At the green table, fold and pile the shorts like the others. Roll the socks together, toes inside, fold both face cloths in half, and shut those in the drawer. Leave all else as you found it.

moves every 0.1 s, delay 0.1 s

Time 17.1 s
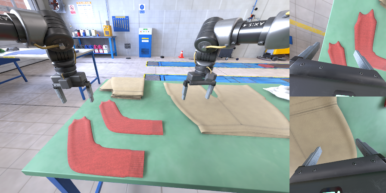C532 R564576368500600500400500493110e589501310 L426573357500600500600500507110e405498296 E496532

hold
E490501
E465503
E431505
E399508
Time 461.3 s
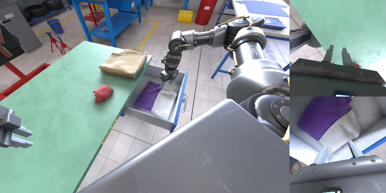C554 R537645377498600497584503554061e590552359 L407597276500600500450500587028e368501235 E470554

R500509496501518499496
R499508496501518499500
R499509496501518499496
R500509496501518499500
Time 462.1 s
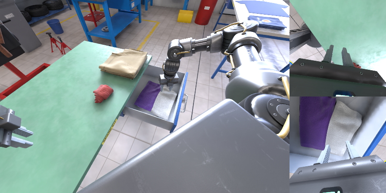C554 R537653374500600499600500505050e589557359 L407597276500600500450500587028e368501235 E470554

R500534495501516500500
R501541495500516500500
R501541496500516500500
R501541496500516500500e491522500
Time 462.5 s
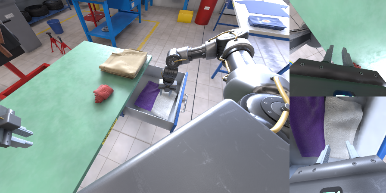C554 R537665372500600500599500484050e587564359 L407597276500600500450500587028e368501235 E470554

R500539496500515500500
R500528497500509500500
R500517498
R501509500
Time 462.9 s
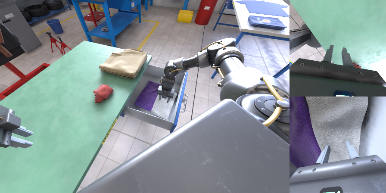C554 R537681370500600499594499465050e583573359 L407596276500600500450500587028e368501235 E470554

R500508500501500500500
R500505500
hold
hold
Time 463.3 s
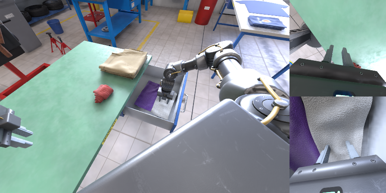C554 R537683371500600500593500464050e583574359 L407596276500600500450500587028e368501235 E470554

hold
R499501498
R499501495
R498501492
R498501490
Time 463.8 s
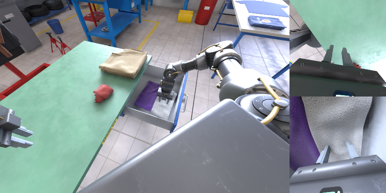C554 R537683369500600501593500465050e583575359 L407596276500600500450500587028e368501235 E470554

R497501489
R497501488
R497501488
R497501488
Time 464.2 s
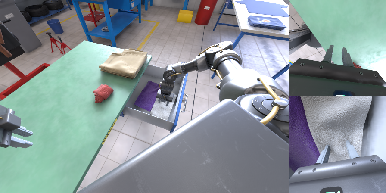C554 R536683365500600501593500464050e583575359 L407596276500600500450500587028e368501235 E470554

R497501488
R497502489
R497502491
R498500493
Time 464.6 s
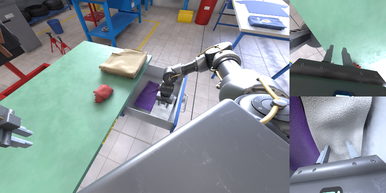C554 R535683361500600501593500464050e583576359 L407596276500600500450500587028e368501235 E470554

R499496495
R500489498
R501476504
R503465510
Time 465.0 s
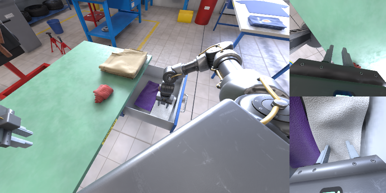C554 R534678360500600500594500465050e584573358 L407596276500600500450500587028e368501235 E470554

R505457516e512472501
R506454520e511468501
R507454526
R508459526
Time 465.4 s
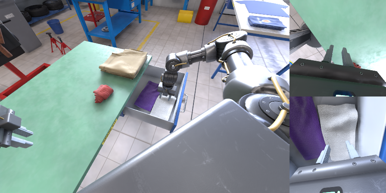C554 R537660368500600501594500465050e589562359 L407597276500600500450500587028e368501235 E470554

R506475517
R502491506
hold
R500500500
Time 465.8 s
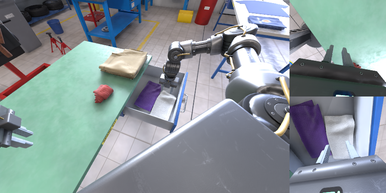C554 R538654373500600500594500465050e590558359 L407597276500600500450500587028e368501235 E470554

R501500501500499500500
R502503503500493501500
R503506506499487501500
R505507507499483501500
